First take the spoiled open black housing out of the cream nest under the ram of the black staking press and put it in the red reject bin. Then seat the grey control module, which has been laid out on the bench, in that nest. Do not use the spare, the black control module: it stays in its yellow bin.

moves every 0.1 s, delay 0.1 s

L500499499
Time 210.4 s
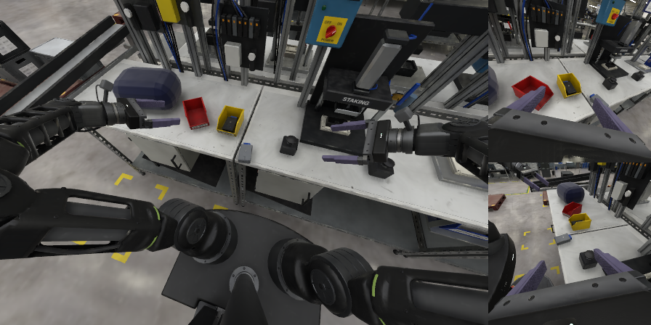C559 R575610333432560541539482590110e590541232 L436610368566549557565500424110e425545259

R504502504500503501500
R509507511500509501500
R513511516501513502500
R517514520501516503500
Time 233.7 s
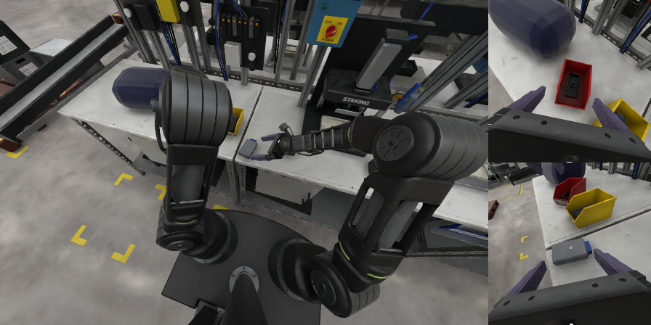C559 R519660362432564536547500588110e571550285 L440636402480579558595500533110e487543295

R496505501500499500500
R493511503
R492511503
R492508503
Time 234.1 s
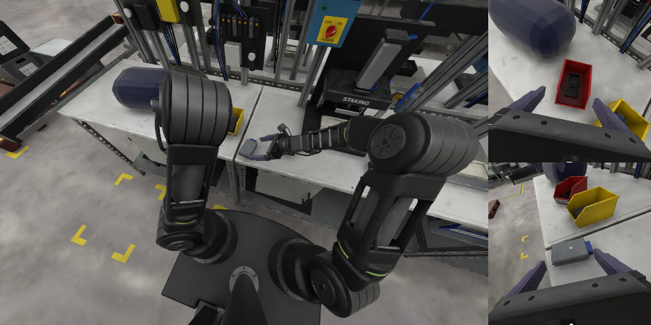C559 R517663364432564535546500589110e570553288 L440636402480579558595500533110e487543295

R493507502
R495506502
R497503501
hold
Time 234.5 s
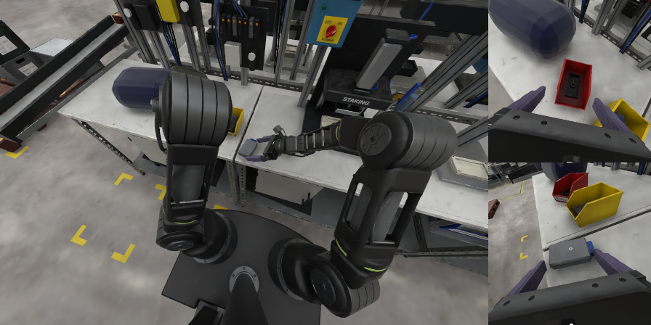C559 R515666365432564535546500589110e569555291 L440636402480579558595500533110e487543295

hold
R500499499500500500494
hold
R500500499
hold
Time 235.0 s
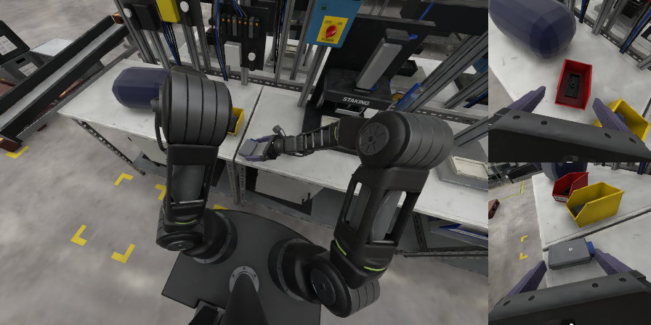C559 R514666365432564535546500589104e569555291 L440636402480579558595500533110e487543295

R500499499500500500494
hold
R500499499500500500494
hold
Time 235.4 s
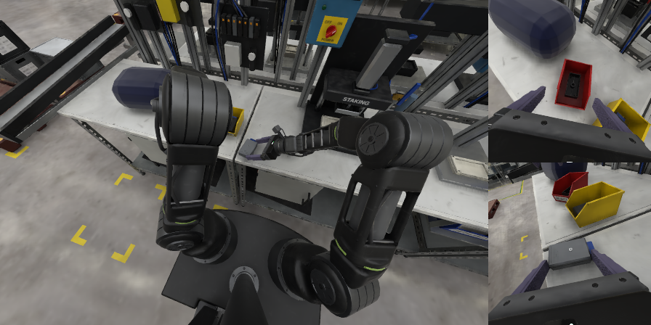C559 R514666365432564535546500589096e569555291 L440636402480579558595500533110e487543295

hold
hold
R500499498500500500494
hold
R500499499
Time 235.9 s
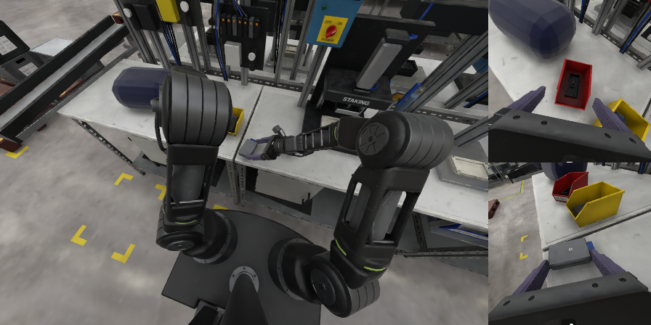C559 R514666365432565535546500589095e569554291 L440636402480579558595500533110e487543295

hold
hold
R503485499500501501500
R507471499500503501500
R516465498500507500500
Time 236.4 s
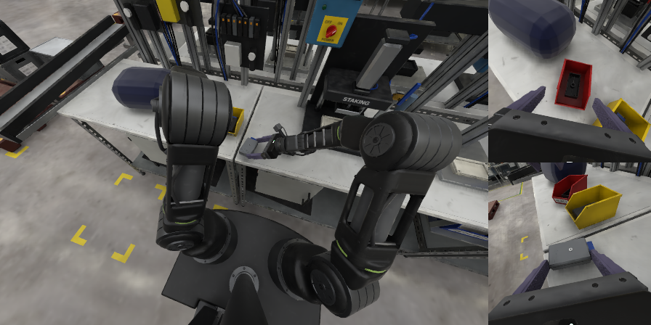C559 R516660365433564537548500588095e569551286 L440636402480579558595500533110e487543295

R527464498500511500500
R534465498500514500500
R539467498500516500500
R540468498500517500500
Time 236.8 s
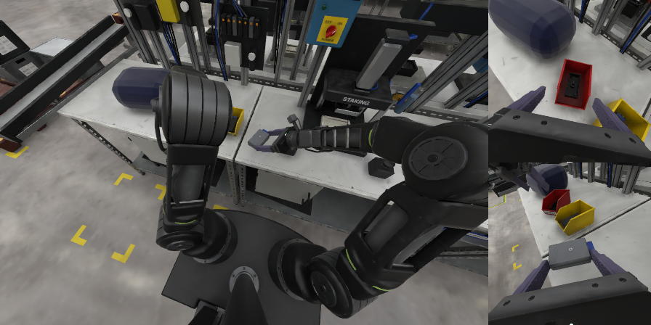C559 R530645365442564550565500576095e575542270 L440636402480579558595500533110e487543295

R540469499500517500500
R540472499500517500500
R542475500500517500500
R542480502500517500500
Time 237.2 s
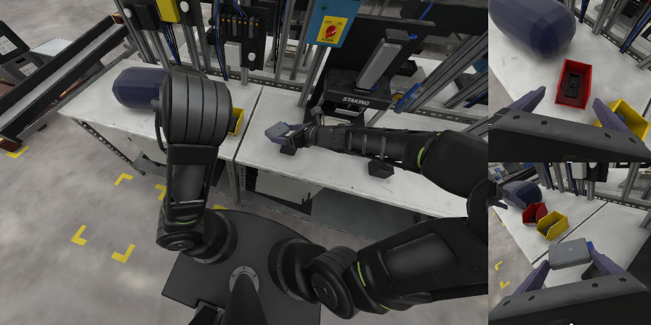C559 R548632365457564563583500556095e581539253 L440636402480579558595500533110e487543296

R543485504500517500500
R543490506501516500500
R544495507501517500500
R545501509500518500500
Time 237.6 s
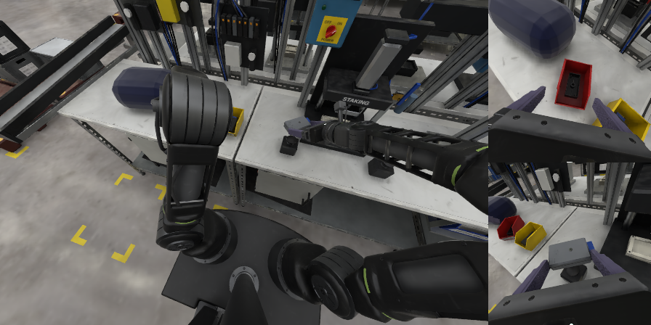C559 R568628368475564572595501532095e584539247 L440636402480579558595500533110e487543296

R544505511500517499500
R542510512500515499500
R538514511500514500500
R536515510500513500500e499503520
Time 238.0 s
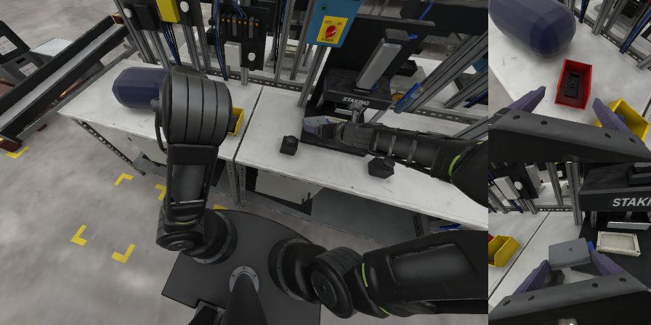C559 R587633373493565576600501509095e584540253 L440636402480579558595500533110e487543296

R534515510500512500500e491502524
R533514511501512500500e485503528
R536515512501514499500e481505532
R540515513501515499500e479508536
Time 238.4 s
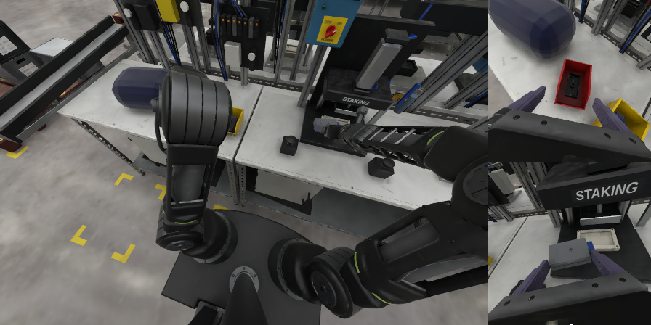C559 R603641378508565576599500489095e579541265 L440636402480579558595500533110e487543295

R536514511501513499500
R529511509501510500500
R520508506501508500500
R513505503500505500500
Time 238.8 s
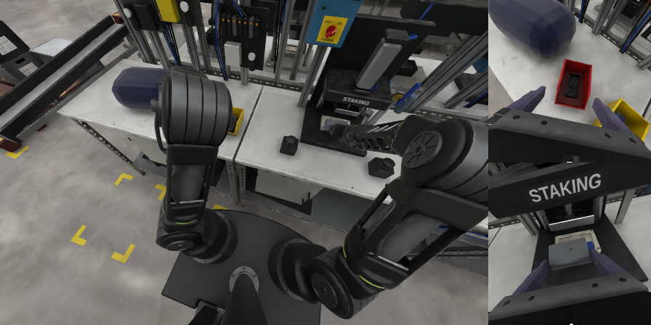C559 R616647383520565573596500473095e573546277 L440636402480579558595500533110e487543295

R506501502
R502500500500501500500
hold
hold
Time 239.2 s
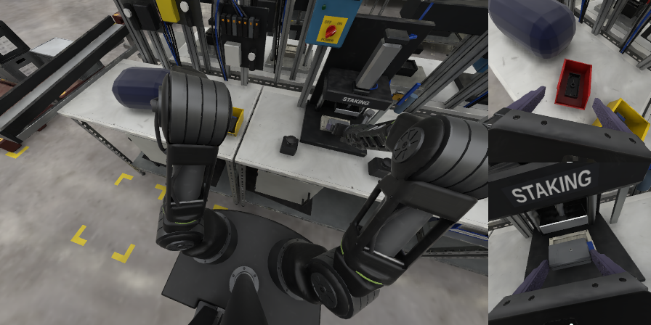C559 R618648384522565573596500471095e573547279 L440636402480579558595500533110e487543295

hold
R503501512
R507503525
R509506529
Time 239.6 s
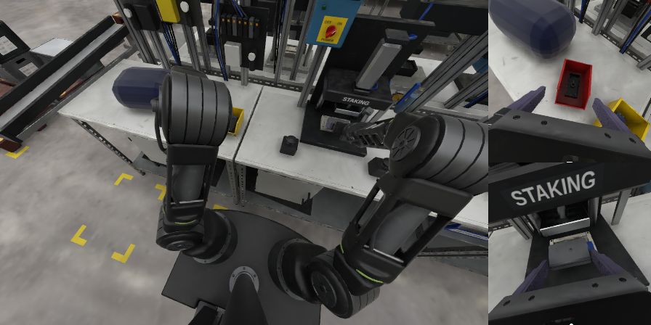C559 R619649389522565573596500471095e575549282 L440636402480579558595500533110e487543295

R508506526
R504508517
R501509507501500499500
R500509501
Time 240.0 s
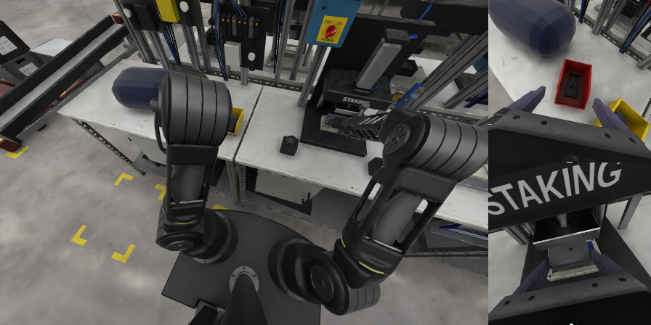C559 R621653398522565573596500471095e577555289 L440636402480579558595500533110e487543295

R500508499
R500504499
hold
hold
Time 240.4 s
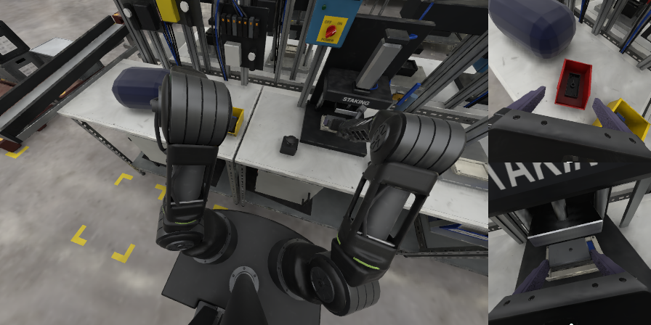C559 R621656398523565573596500471095e576557291 L440636402480579558595500533110e487543295

hold
hold
hold
R499500499
hold
hold
R500500499500500500500
hold
R500500499500500500515
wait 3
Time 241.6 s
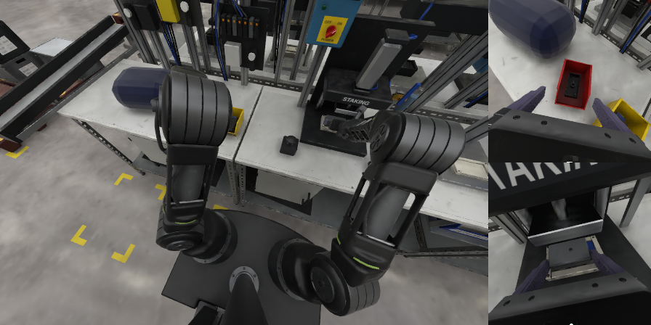C559 R621656398522564573596500471095e576557291 L440636402480579558595500533110e487543295

hold
hold
R498493493
R495484483
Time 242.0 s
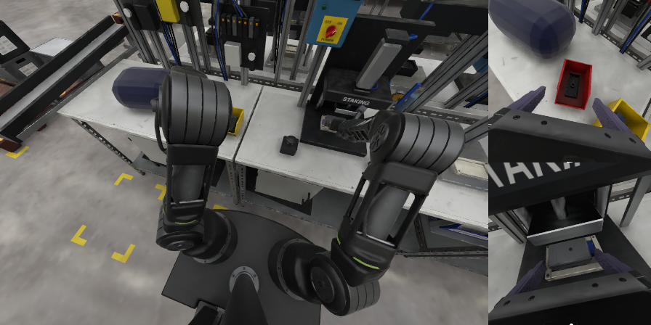C559 R621656397522564573596500471110e575556290 L440636402480579558595500533110e487543295

R491477472
R488474463
R487474459
R487475458
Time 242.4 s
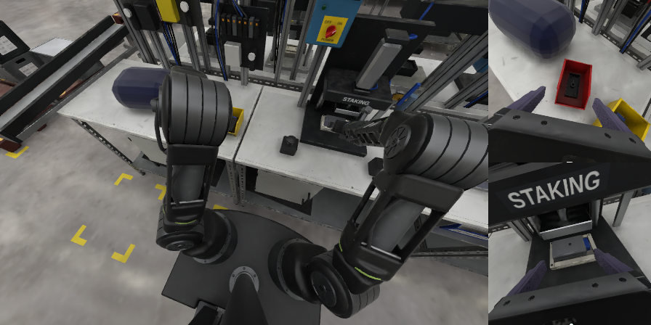C559 R617646384522564573596500471110e572544276 L440636402480579558595500533110e487543295

R488479463
R490484472
R494491482
R498496492
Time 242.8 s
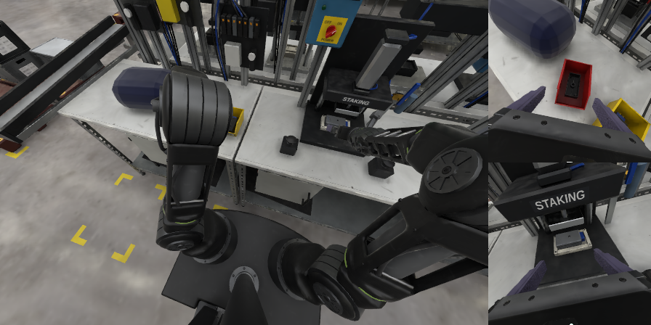C559 R613637370522564573596500471110e570538261 L440636402480579558595500533110e487543296

hold
hold
hold
hold
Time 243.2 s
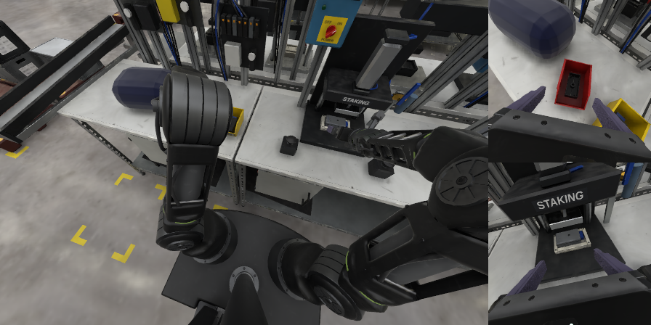C559 R613637369522564573596500471110e570538261 L440636402480579558595500533110e487543296

hold
hold
hold
hold
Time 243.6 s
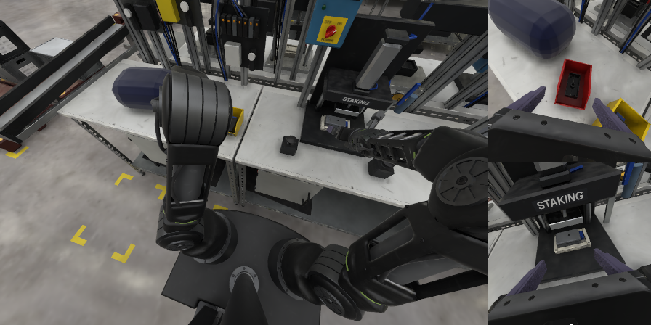C559 R613637369522564573596500471110e570538261 L440636402480579558595500533110e487543296

hold
hold
hold
hold
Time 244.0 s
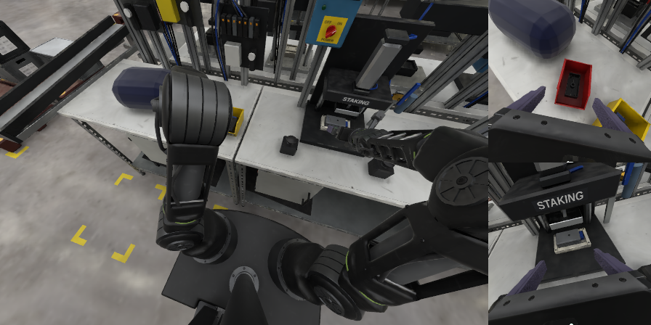C559 R613637369522564573596500471110e570538261 L440636402480579558595500533110e487543296

done
